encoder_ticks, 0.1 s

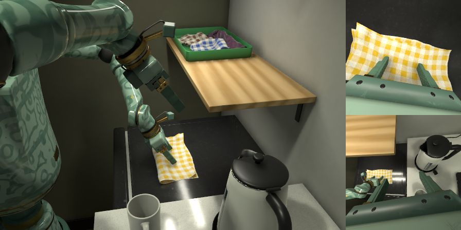R joints 144 48 -121 125 -111 74 44, 464 -188 398, 56 10 -82, 17 -99 0, 82. L joints 83 21 -121 92 56 -64 -64, 519 105 18, 51 -1 -86, -2 -100 0, 76. Torso joints 406. Base. Camera 348 -768 679, 18 86 -48, 98 -21 -1
3689,2596,672,3465,787,2894,2553,82,2994,2292,670,3100,2683,1319,1321,76,406,0,0,2048

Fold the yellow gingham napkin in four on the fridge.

3688,2596,672,3464,787,2893,2553,82,2990,2291,670,3095,2679,1322,1320,76,406,0,0,2048
